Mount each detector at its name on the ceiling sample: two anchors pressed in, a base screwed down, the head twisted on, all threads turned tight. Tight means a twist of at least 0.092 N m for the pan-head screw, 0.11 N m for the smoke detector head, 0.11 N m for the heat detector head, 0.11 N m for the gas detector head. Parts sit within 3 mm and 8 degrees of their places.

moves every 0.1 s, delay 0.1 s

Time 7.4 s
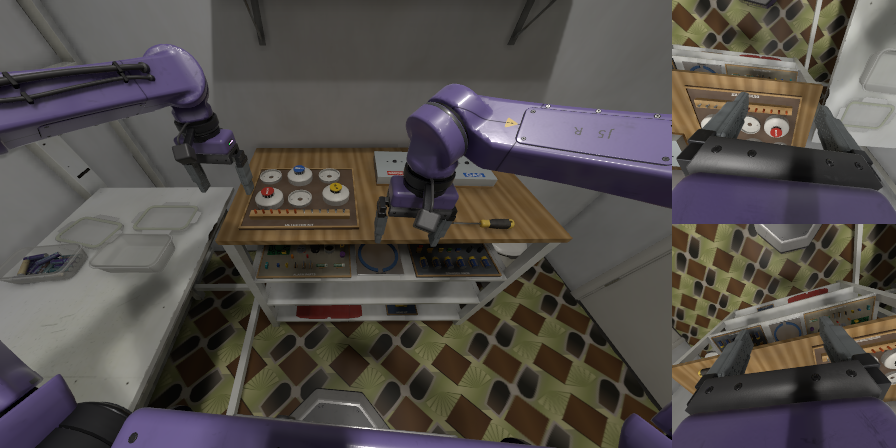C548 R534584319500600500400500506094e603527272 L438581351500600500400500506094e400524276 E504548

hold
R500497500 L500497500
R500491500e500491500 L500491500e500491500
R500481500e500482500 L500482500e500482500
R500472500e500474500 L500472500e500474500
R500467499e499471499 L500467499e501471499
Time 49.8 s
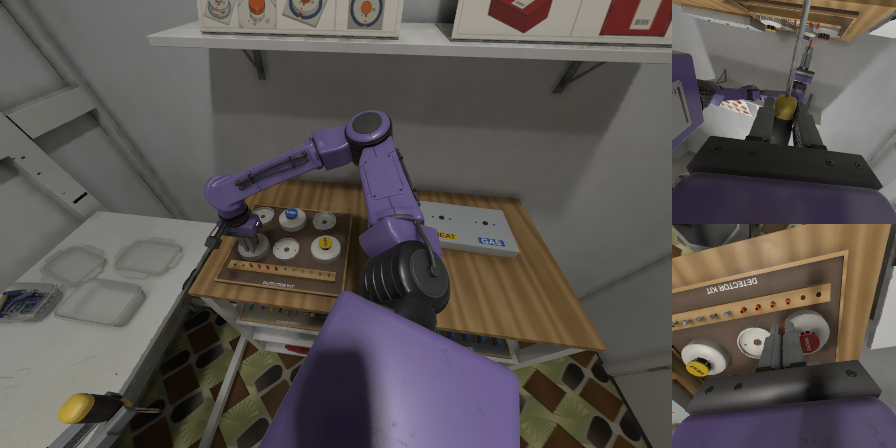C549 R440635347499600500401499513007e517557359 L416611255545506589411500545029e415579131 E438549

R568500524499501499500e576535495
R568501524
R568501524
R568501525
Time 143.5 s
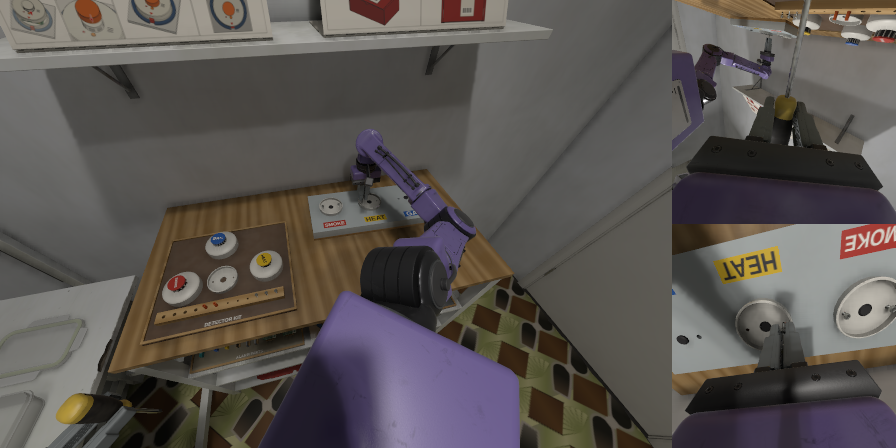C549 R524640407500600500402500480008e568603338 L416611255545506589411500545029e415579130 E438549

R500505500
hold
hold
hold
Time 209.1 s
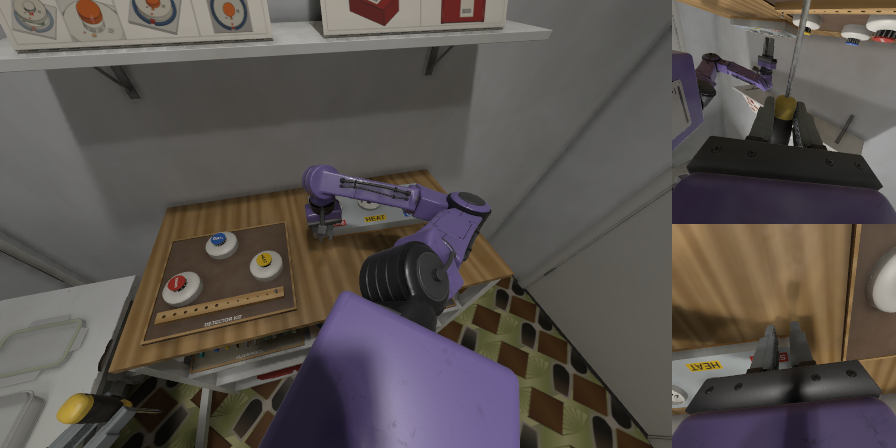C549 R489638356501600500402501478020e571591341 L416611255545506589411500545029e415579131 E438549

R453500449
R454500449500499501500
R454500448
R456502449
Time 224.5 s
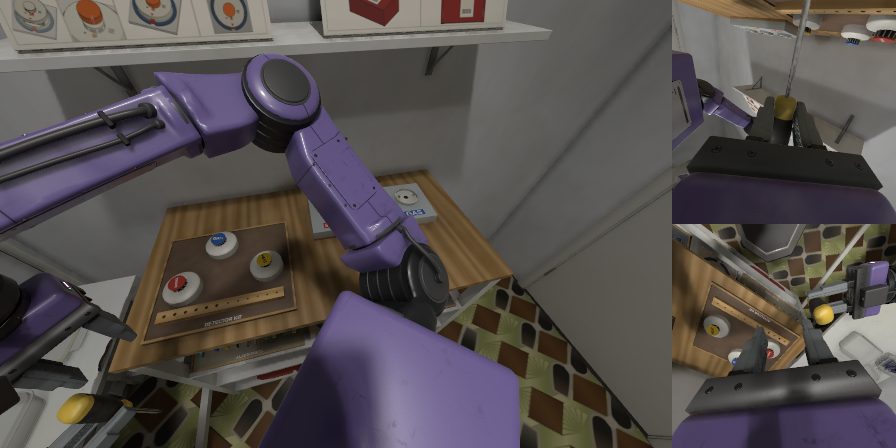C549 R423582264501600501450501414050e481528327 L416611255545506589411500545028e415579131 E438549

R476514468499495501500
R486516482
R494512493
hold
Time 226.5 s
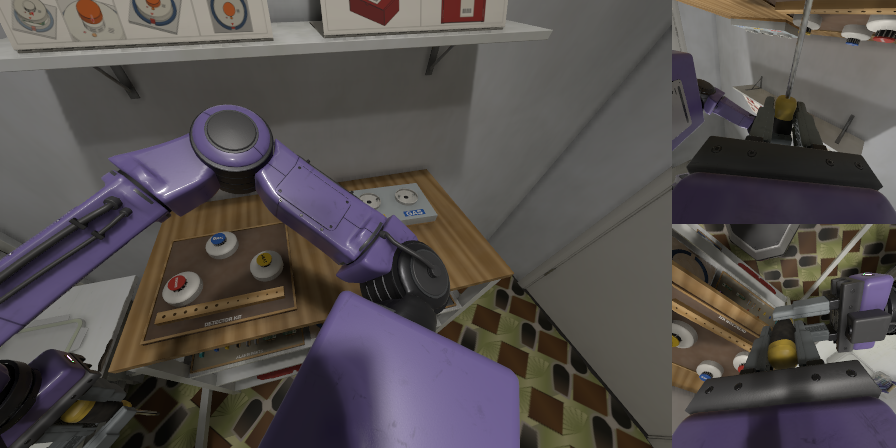C549 R415605253500600500455500411031e467539318 L416611255545506589411500545028e415579131 E438549

R500500500500500500490
R500500500500500500490 L500500500500499500500
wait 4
L500500500500500500532
hold
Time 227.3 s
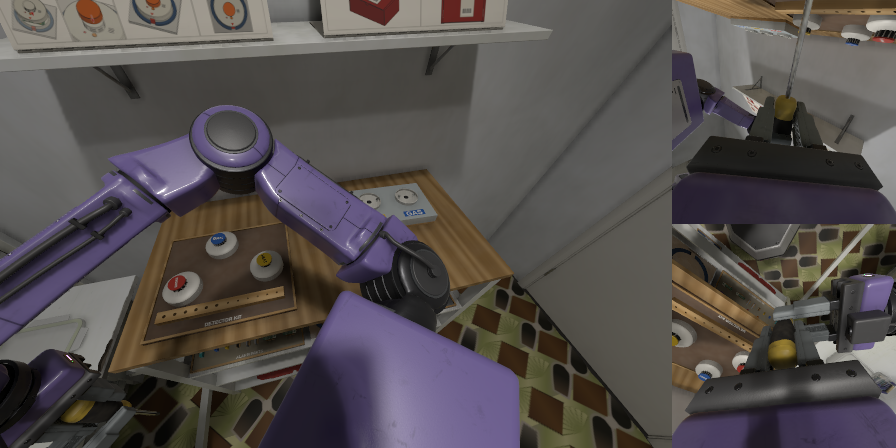C549 R415606253500600500455500411030e467539318 L416611255545506589411500545028e415579131 E438549

hold
hold
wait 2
R505499509
R510499518
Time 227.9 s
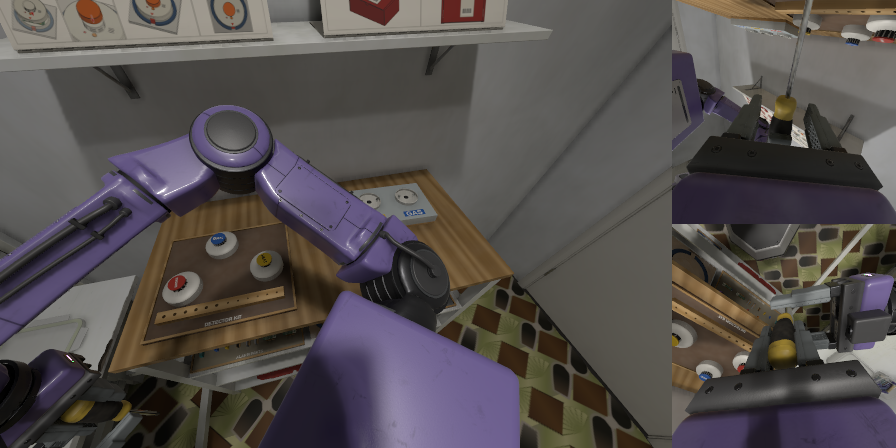C549 R415606253500600500455500411030e467539318 L416611255545506589411500545060e415579131 E438549

R516499529e517498527
R520500536e522500533
R525500541500498500500e527502537
R529500544500496500500e532503539
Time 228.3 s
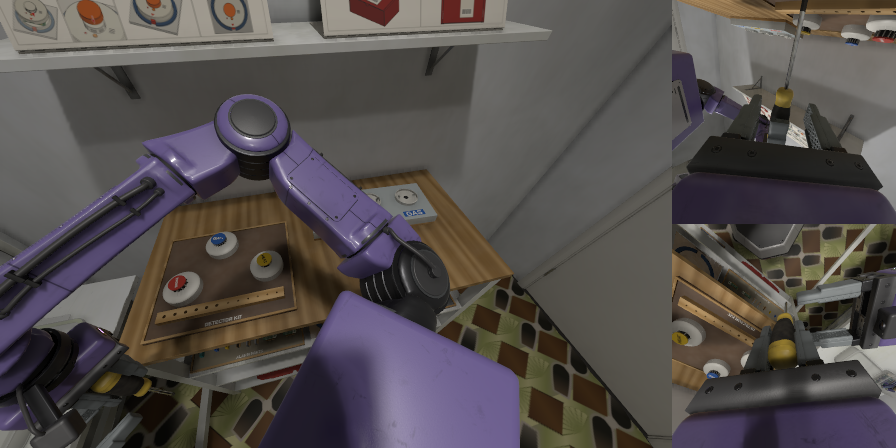C549 R420606262500600500455500411030e472538325 L416611255545506589411500545060e415579131 E438549

R534499548501494500500e540504542
R537499553501493500500e546507544 L501499500
R540499557501492499500e553511544
R540499559500492499500e557514541
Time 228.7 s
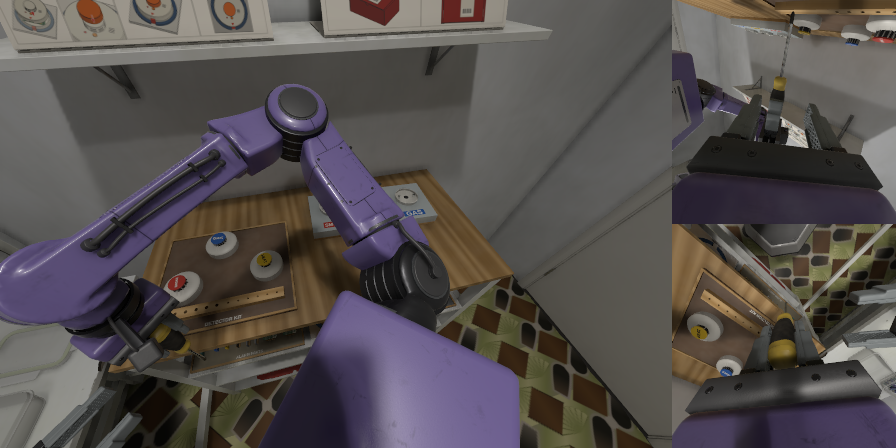C549 R431605278499600500461499408030e484540339 L416611255545506589411501545060e415579131 E438549

R540499559500492499500e561518537
R540499559500492499500e564520532
R540500558501491499500e566524527
R540500558501491499500e568528522
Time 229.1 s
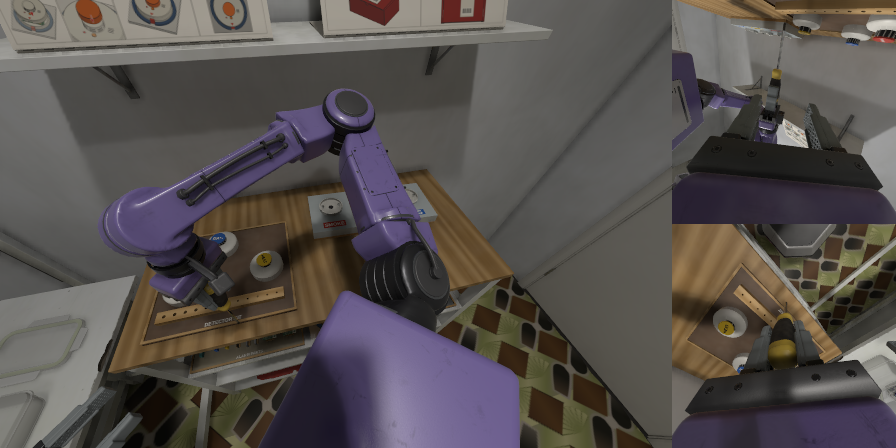C549 R444605298499600499470499405030e504546353 L416611255545506589411500545060e415579131 E438549

R540500558501491499500
R541499558501492499500
R542499557501492499500 L500500500
R544499556501492500500
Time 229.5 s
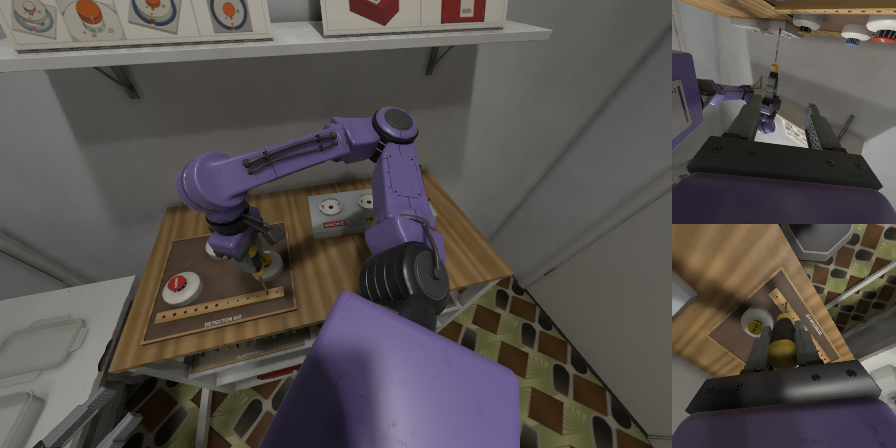C549 R457605317500600500479500402030e527555359 L416611255545506589411500545060e415579131 E438549

R545500555500492500500
R547500554500492499500
R548500553500491499500
R549499552501491499500
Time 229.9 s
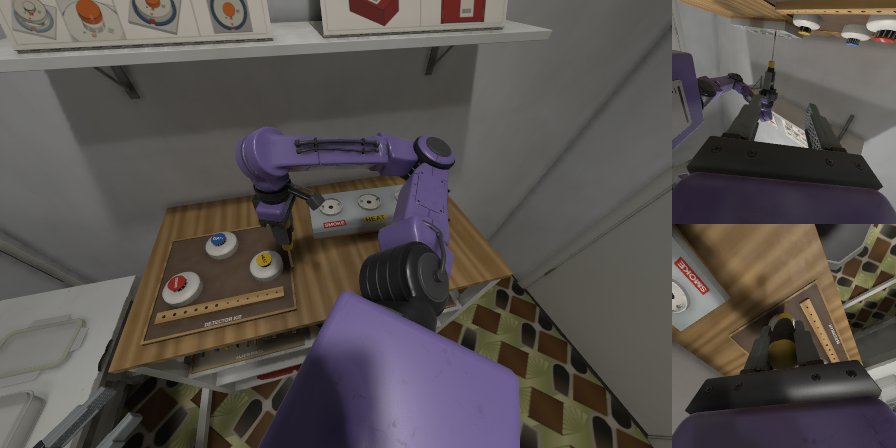C549 R472605336499600499488499401030e549568357 L416611255545506589411500545060e415579131 E438549

R551499550501491499500
R553499548501492499500e541530471
R554500546501492499500e539521469
R555500545501492499500e538511468
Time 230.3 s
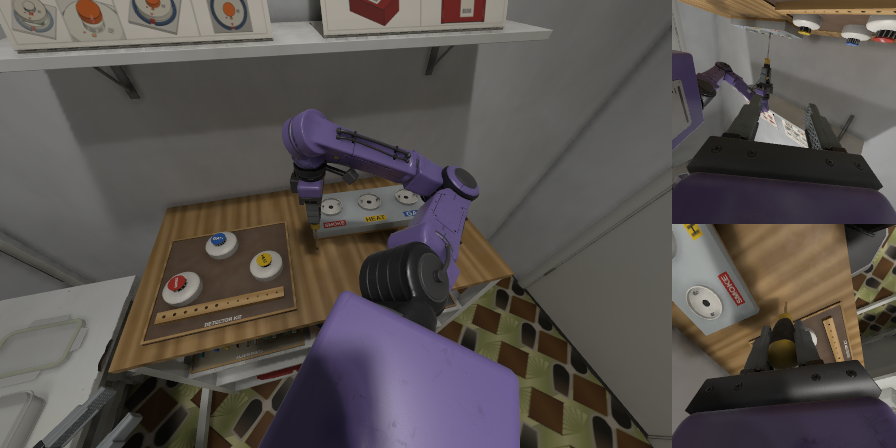C549 R488605352499600500498500400030e565582348 L416611255545506589411501545060e415579131 E438549

R557499545501492499500e533503469
R558499544500492499500e532498469
R559499542500492499500e527495471
R559499541500492499500e524493473
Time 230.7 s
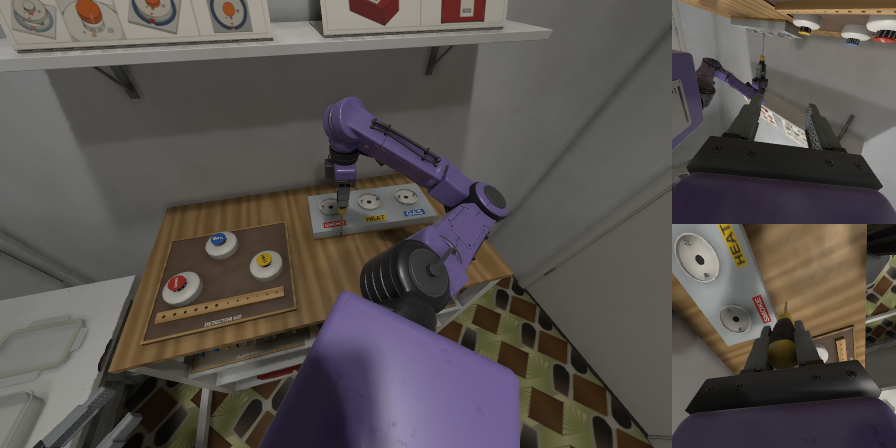C549 R507605367499600499508500400030e576584338 L416611255545506589411501545060e415579131 E438549

R559499540501491500500e519493476
R559499540501491500500e517492478
R560499540501491500500e513489483
R560499540501492499500e511487486
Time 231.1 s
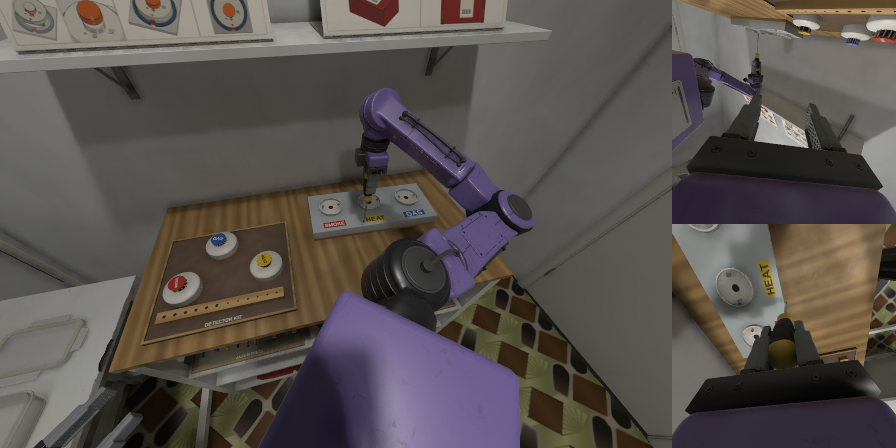C549 R526606380499600499517500402030e584583330 L416612255545506589411500545060e415579131 E438549

R560499540501492499500e507486492
R560499540501492499500e503491497
R560499540500492500500e499496502
R559499540500492500500e496495507
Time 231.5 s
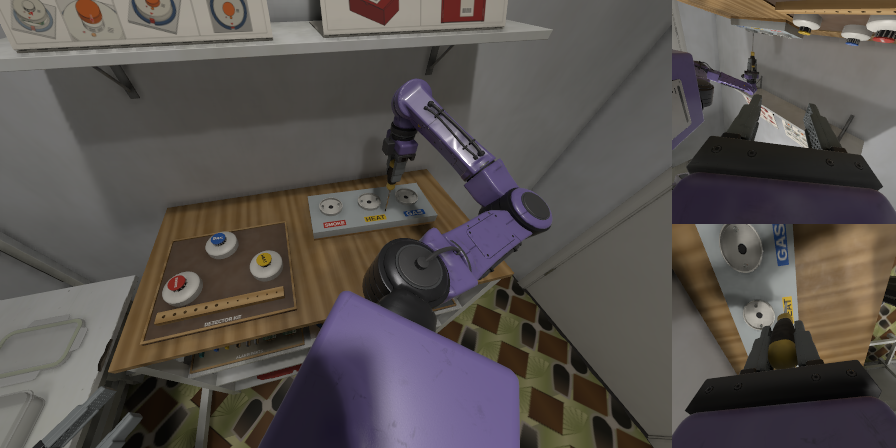C549 R546605394500600500526500404030e587578326 L416611255545506589411501545060e415579131 E438549

R559499540501492500500e493496512
R557499539501492499500
R550498535501492499500
R541499529501493499500e488496517
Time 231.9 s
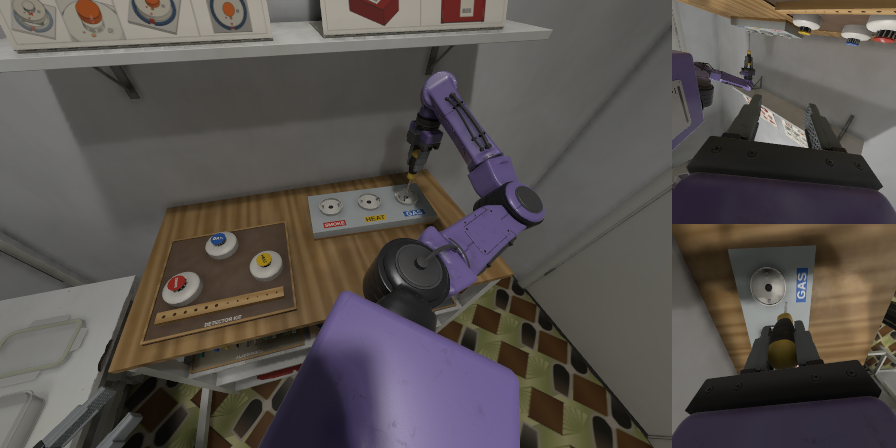C549 R565605407499600499535500406030e585577329 L416611255545506589411500545060e415579131 E438549

R526500519
R514501510
R504501504
hold
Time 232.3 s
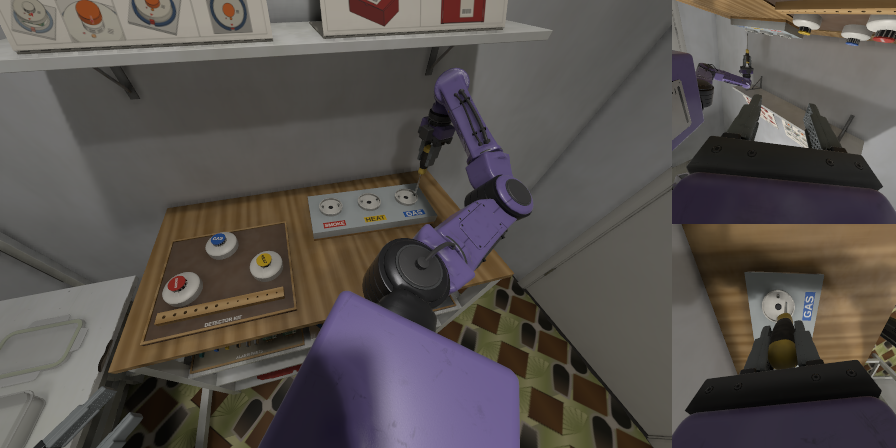C549 R574606413500600500539500408030e581577334 L416611255545506589411500545060e415579130 E438549

hold
hold
R500500500
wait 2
R503501509
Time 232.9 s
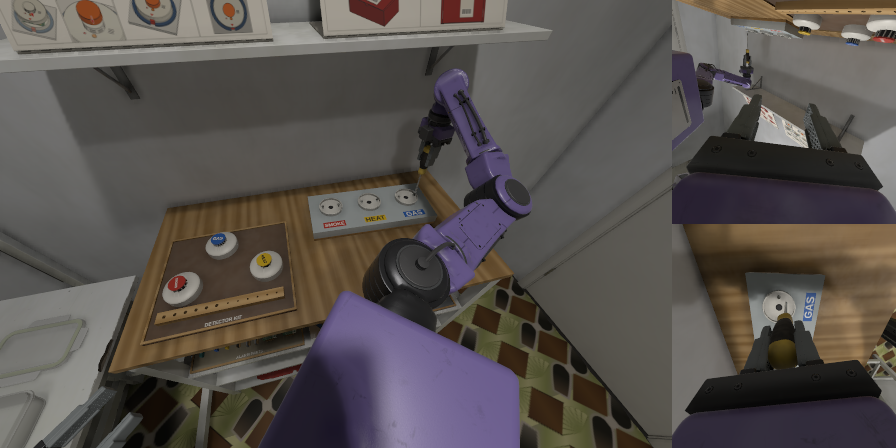C549 R574606414500600500540500408030e581577334 L416611255545506589411500545060e415579131 E438549

R505503517
R505505518
R503507511
R501507504
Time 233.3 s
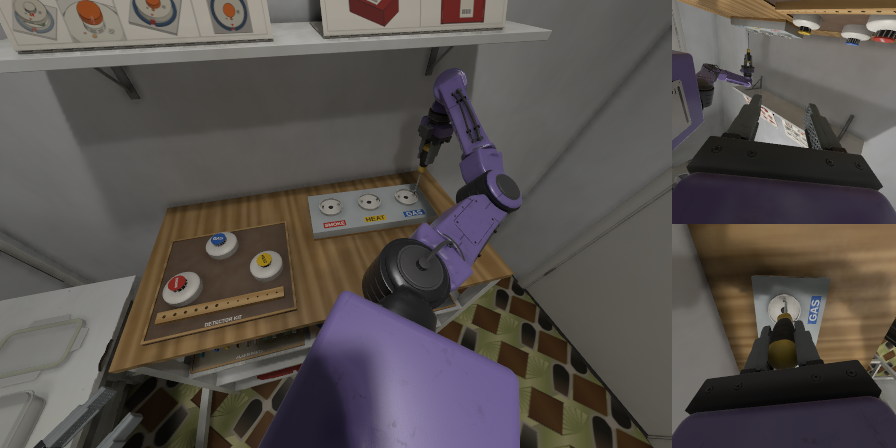C549 R575607418500600500540500408030e578576337 L416611255545506589411500545060e415579130 E438549

R501506499500503500500
R501504498500519500500
R502503499500537500500
R503503500499551500500
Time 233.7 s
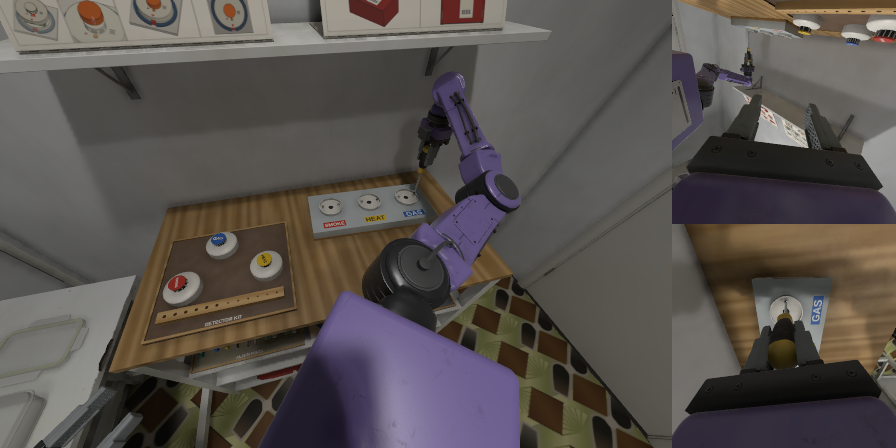C549 R575608419500600501530501405030e578577338 L416611255545506589411500545060e415579131 E438549

R503503500499556500500
R502502499499557500500e503490497
R502502498500558500500
R502502498500558500500
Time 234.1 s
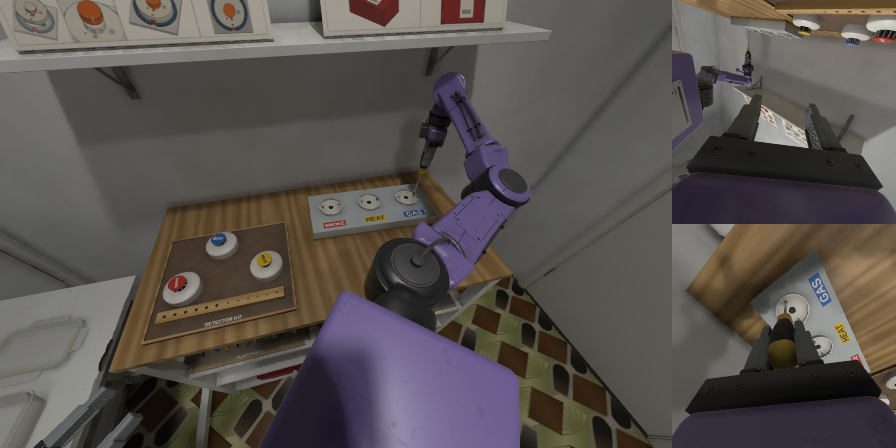C549 R576609418500600501468501405030e579573337 L416611255545506589411500545060e415579131 E438549

R502502498499558501500
R502503498499558501500
R501503498499558500500e502488497
R500503498499558500500
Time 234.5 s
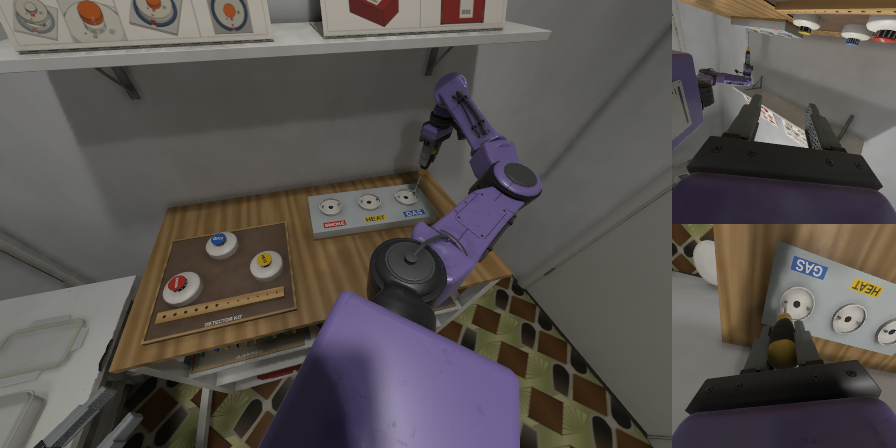C549 R577609418500600501416500445030e581569335 L416611255545506589411500545060e415579131 E438549

R500503498499558500500
R500503498499558500500
R499503498499558500500
R498503498499558500500e500486496
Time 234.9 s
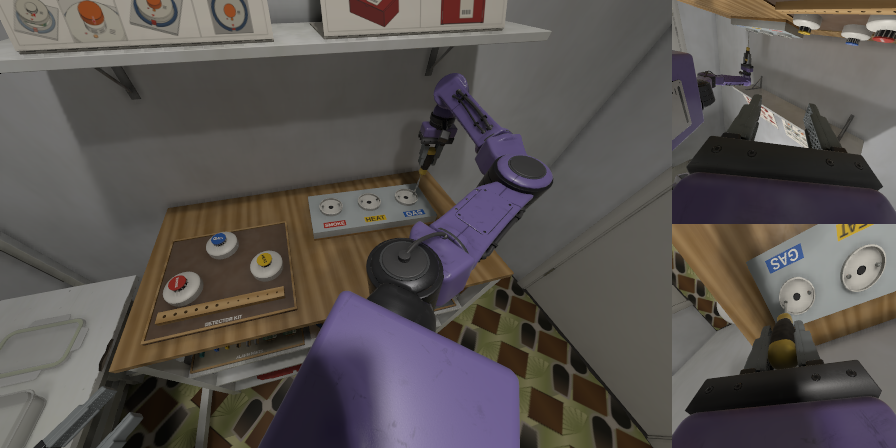C549 R577609417500600501400500509030e581565334 L416611255545506589411500545060e415579131 E438549

R498503498499558500500
R498503499499558501500
R498503499499558501500
R497503499499558501500e496484500
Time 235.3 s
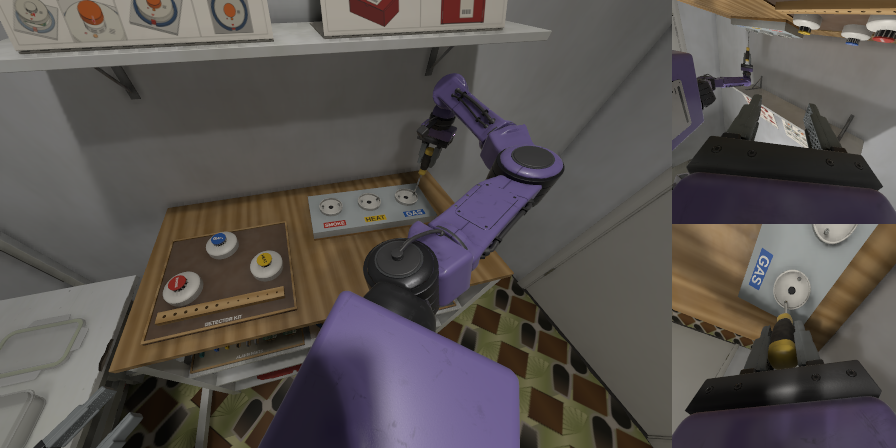C549 R576609416500600501427499569030e581559332 L416611255545506589411500545060e415579131 E438549

R497503500499558500500
R497503500498558500500
R497503501499555500500e494486501
R498503500499540500500
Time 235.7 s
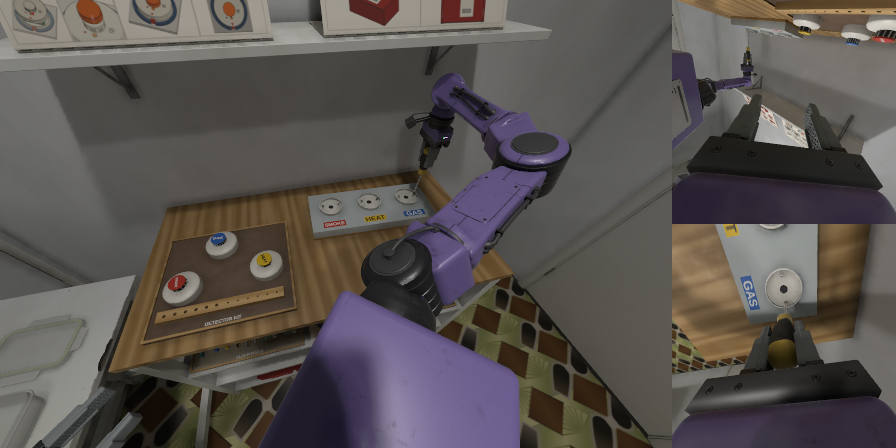C549 R575609416500600501485499599030e580553332 L416611255545506589411500545060e415579131 E438549

R499503500499522500500
hold
hold
hold
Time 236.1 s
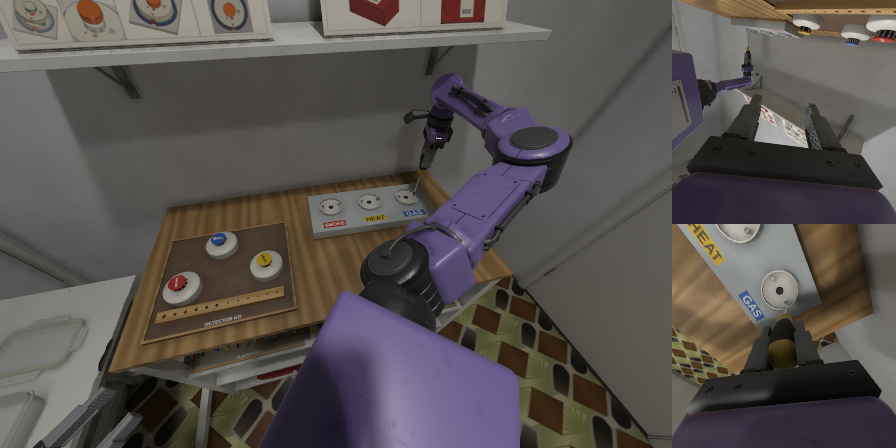C549 R575609416500600501512499599030e579551332 L416611255545506589411500545060e415579131 E438549

R500500500499494500500
R500498500499486500500
R501498499499470500500
R502498499499456500500
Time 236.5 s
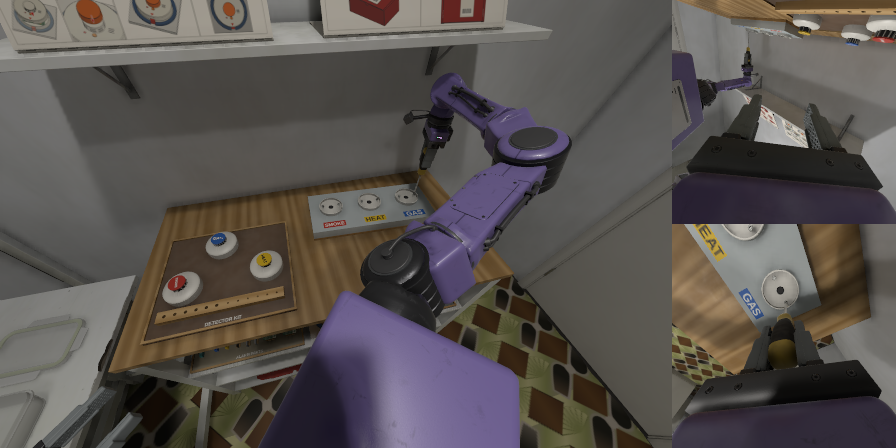C549 R575609416500600500504500600030e579551332 L416611255545506589411501545060e415579130 E438549

R502498499500446500500
R502498499500441500500e505519501
R502499500500440500500
R503500501500440500500
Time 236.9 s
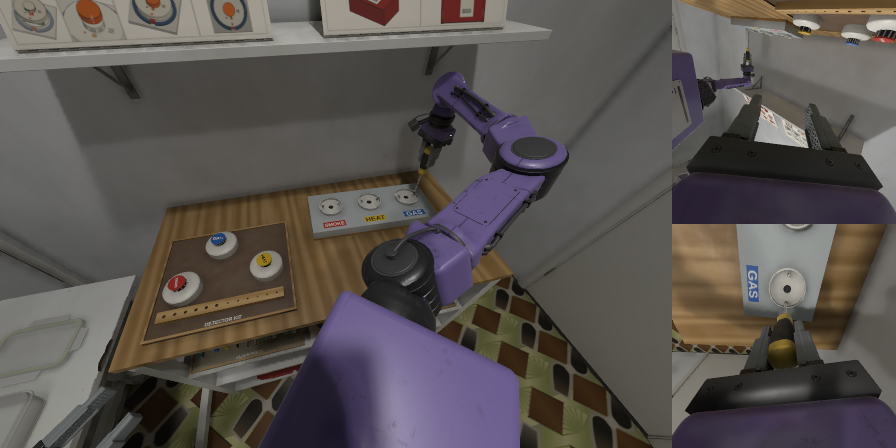C549 R576608416500600500446500584030e580555332 L416611255545506589411500545060e415579131 E438549

R503500502500440500500
R502500501500440500500
R501500501500440499500e500518506
R501499501500440499500
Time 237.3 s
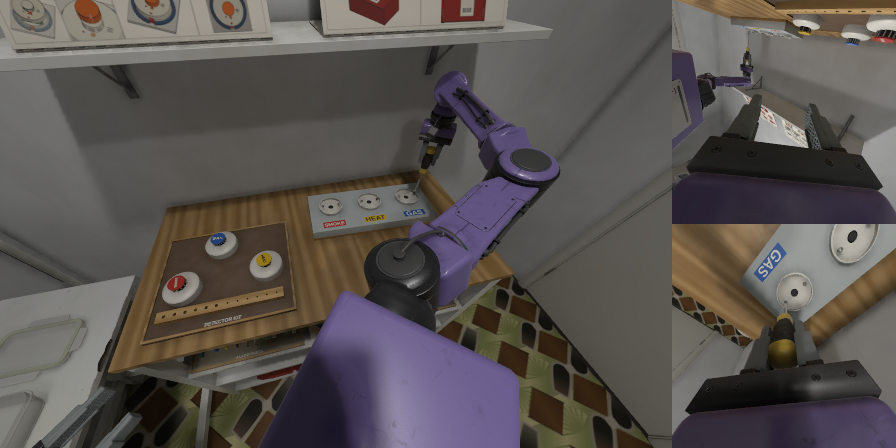C549 R576608416499600500404499530030e581561333 L416611255545506589411500545060e415579130 E438549

R501499502500440500500
R501500503500440500500
R499500503500440500500
R499500503500440499500e496515507
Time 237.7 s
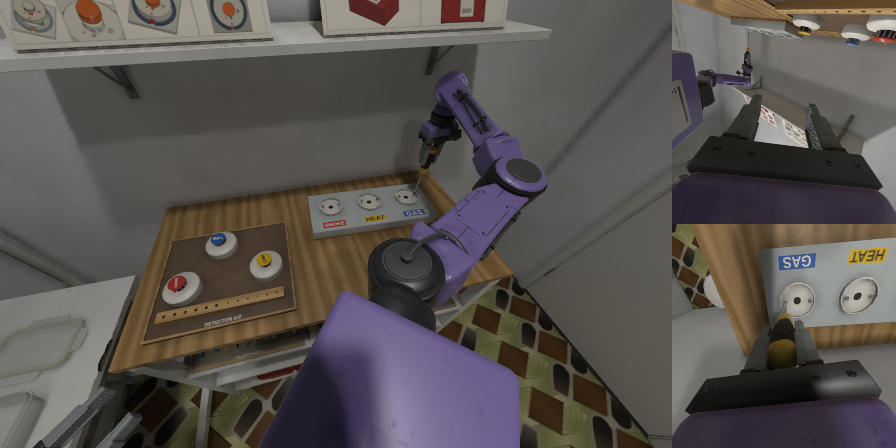C549 R577608417499600500408500461030e581567334 L416611255545506589411500545060e415579130 E438549

R499499502500440500500
R498499502500440500500
R498500502500440500500
R498500501500440500500
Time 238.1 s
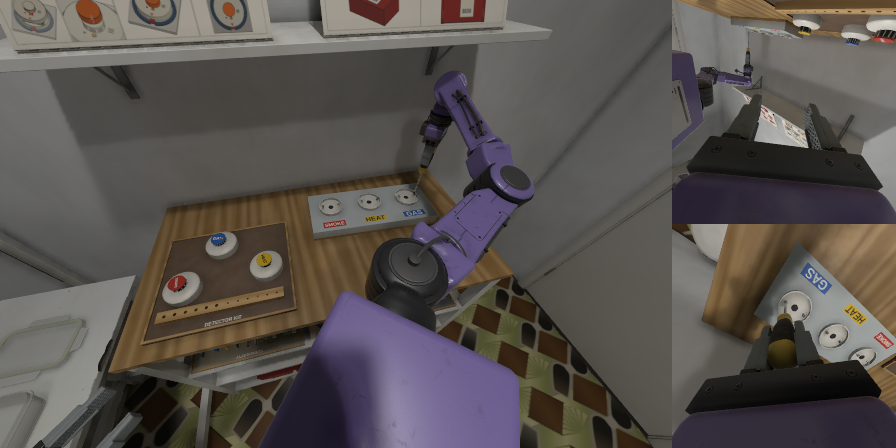C549 R576608418500600500454500411030e579571336 L416611255545506589411500545060e415579131 E438549

R498500501500440500500e495514504
R497499500500440500500
R497499500501440500500
R497499500500440500500
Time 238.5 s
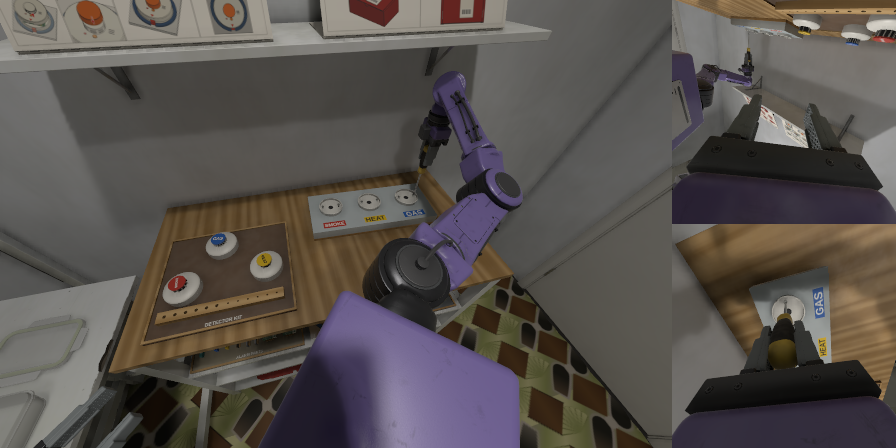C549 R575609418500600500522500402030e578576338 L416612255545506589411500545060e415579131 E438549

R497499499500440500500
R497500499500440500500
R498500498500440500500
R498500498500439500500
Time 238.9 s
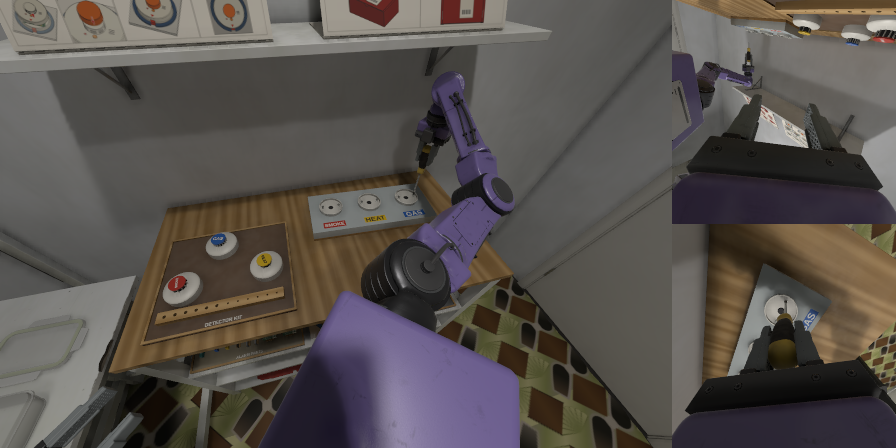C549 R575609418500600500579500439030e577579338 L416612255545506589411501545060e415579131 E438549

R499499498500439500500e500504499
R499500497500443500500e503500497
R499502498500459500500
R499503498500481500500e504497496
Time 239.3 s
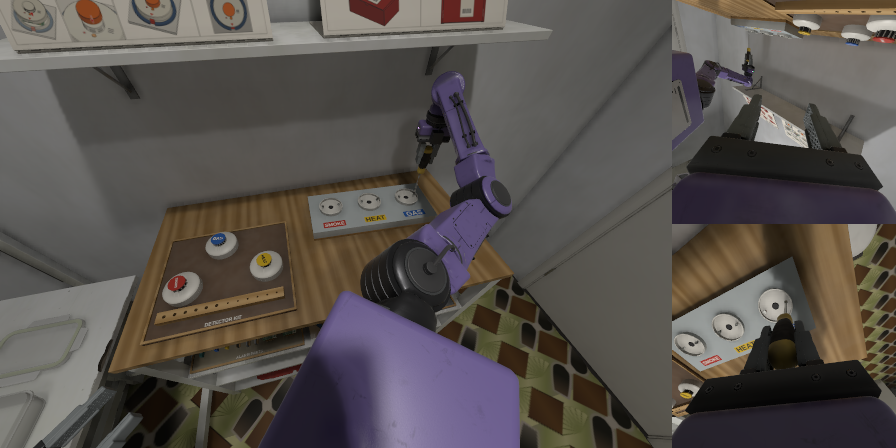C549 R574608418500600500600500503030e577581338 L416611255545506589411501545060e415579130 E438549

R500503500500508501500
R500503501499528501500
R501502502499540501500
R501503502499545501500
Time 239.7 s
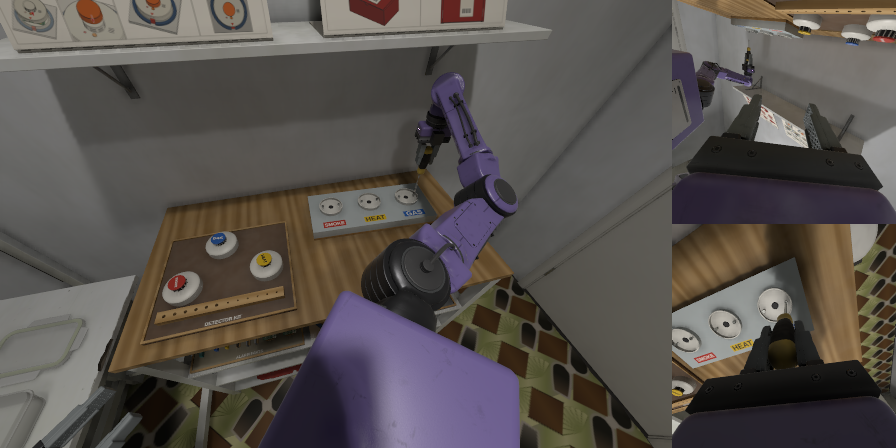C549 R574609418500600501600500496030e578579338 L416611255545506589411500545060e415579131 E438549

R501503502499547501500
R501503502499545500500
R501503501499533500500
hold
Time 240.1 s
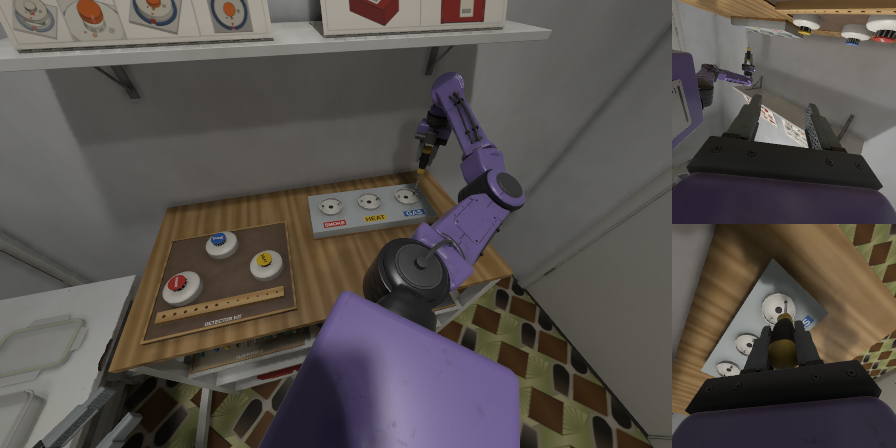C549 R575609419500600501585500447030e579576338 L416611255545506589411500545060e415579131 E438549

hold
hold
hold
R501503500499520501500
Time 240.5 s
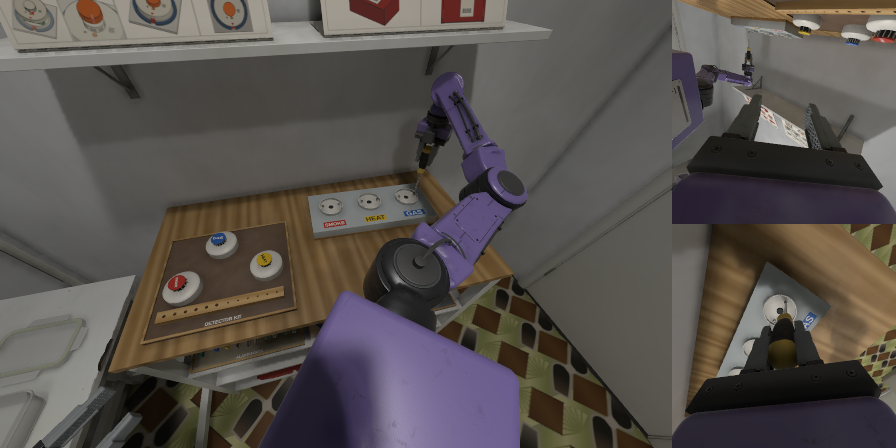C549 R575609418500600500580500440030e579574337 L416611255545506589411500545060e415579131 E438549

R502503500499539501500
R502503500499556501500
R502503499499560500500e502491498
R502503499499561500500
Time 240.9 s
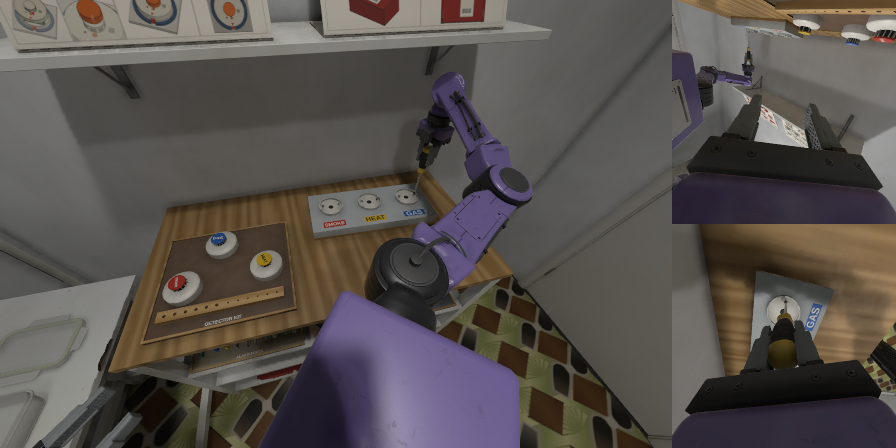C549 R575609419500600501548501413030e580572337 L416611255545506589411500545060e415579131 E438549

R502503498498561501500
R501503498498562501500
R500503498498562501500
R499503498498562501500
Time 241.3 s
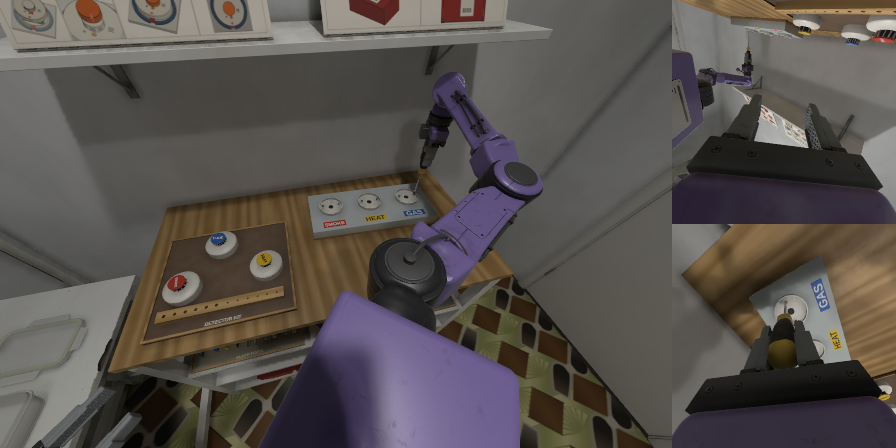C549 R576608418500600501481501402030e581569335 L416611255545506589411500545060e415579131 E438549

R499503498498561501500
R498503499499561501500e500488497
R498503499499561501500
R498503500499562502500
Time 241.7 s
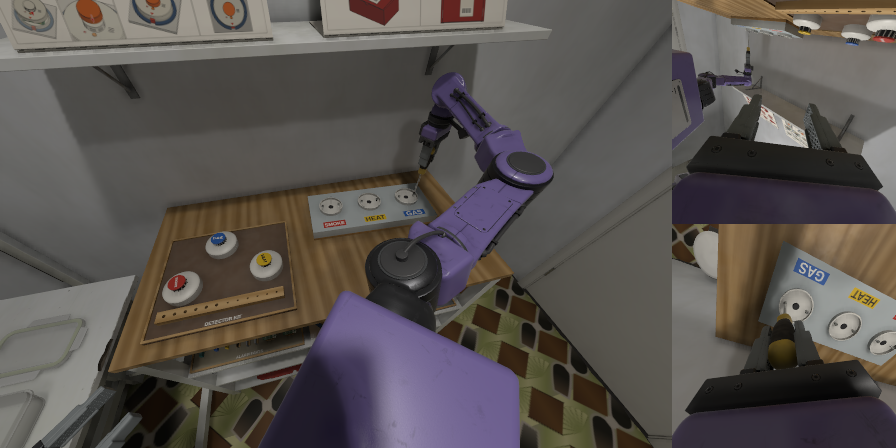C549 R576609418501600501422501437030e581563334 L416611255545506589411500545060e415579131 E438549

R498503500500562502500
R498502501500562502500
R498502501500561501500
R498502502500561501500
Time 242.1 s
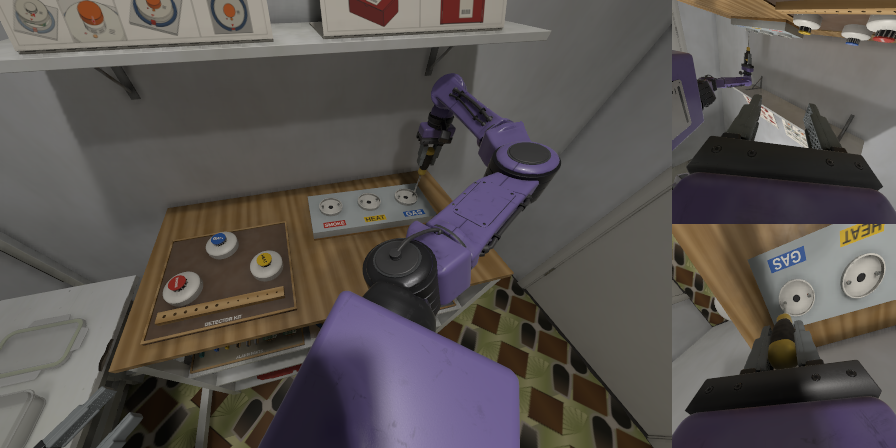C549 R576609417501600500400501502030e580558334 L416611255545506589411500545060e415579131 E438549

R498502502500561501500e496488500
R499502502500561501500
R499502502501561500500
R500502501501561500500
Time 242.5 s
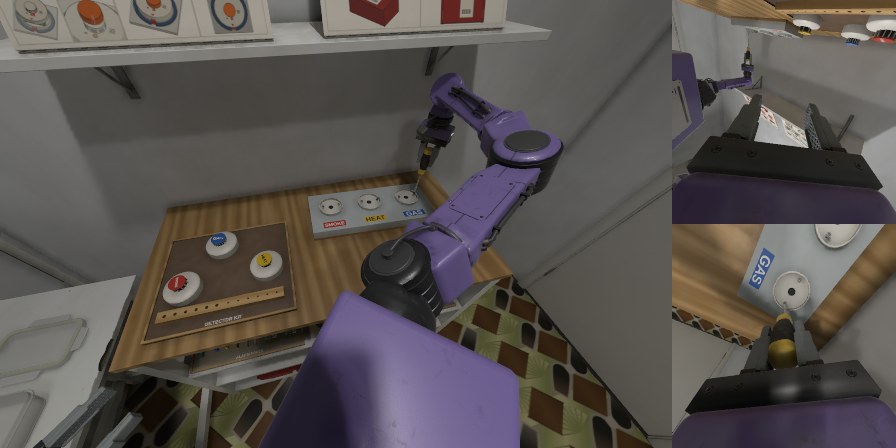C549 R575609417500600499424501565030e578553334 L416611255545506589411500545060e415579131 E438549

R500502501501562500500
R500502501501562500500
R500502502500557500500
R500500501500536499500
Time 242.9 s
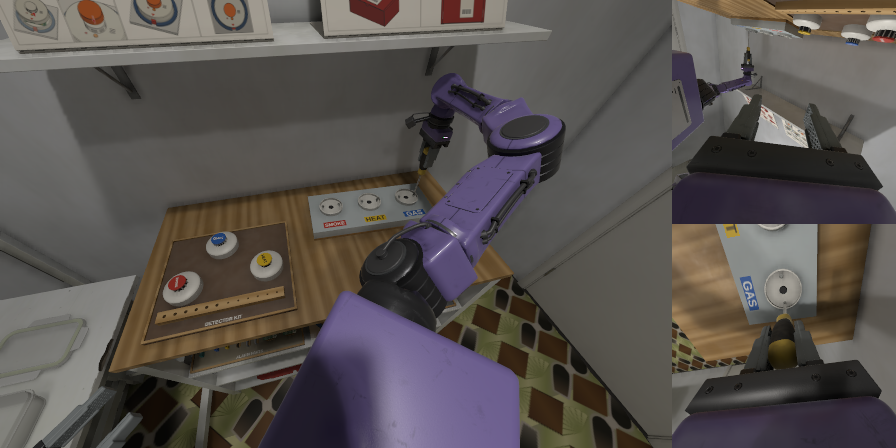C549 R575609417499600500485500599030e576547334 L416611255545506589411500545060e415579131 E438549

R500498500500509499500e500499499
R501498500500476499500
R501498499500451500500
R502499500501437500500
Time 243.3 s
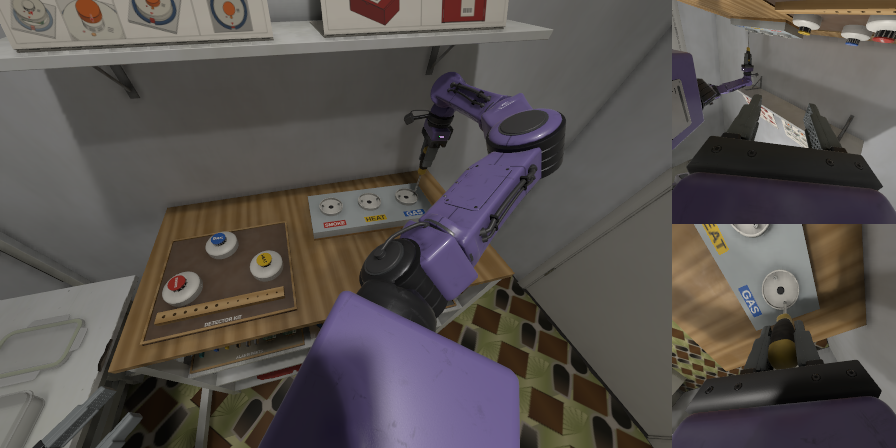C549 R575609417500600499491501600030e575545333 L416611255545506589411501545060e415579130 E438549

R501499500501431500500
R501500500500430500500e509521499
R500500501500430500500
R500500501500430500500
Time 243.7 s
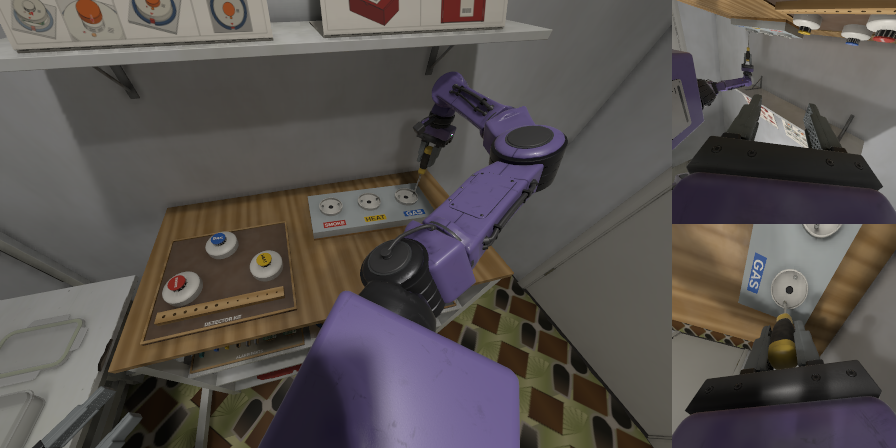C549 R576608417500600500423500564030e578551333 L416611255545506589411500545060e415579131 E438549

R500500501500430500500
R500500500501430500500
R499500500500430501500e504522500
R499500501500430501500
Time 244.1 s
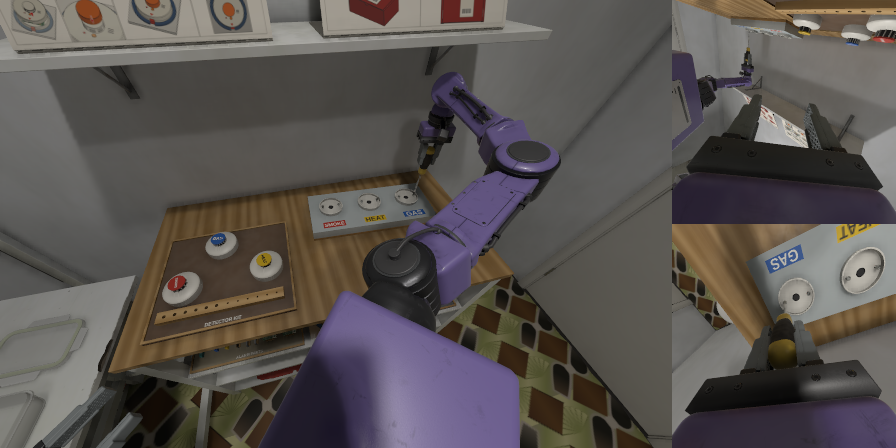C549 R576609417500600500401500489030e580558333 L416611255545506589411500545060e415579131 E438549

R500500501500429501500
R500500501500429501500
R499500500500430500500
R498500500500430500500
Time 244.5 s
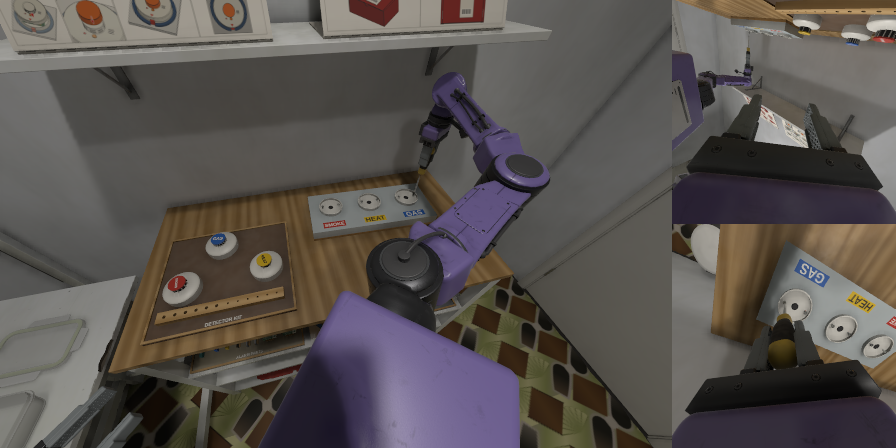C549 R576609417500600500441500420030e580565334 L416611255545506589411500545060e415579131 E438549

R498500500500430500500e499518502
R499500500499430501500
R499500500499430501500
R499500499499430501500
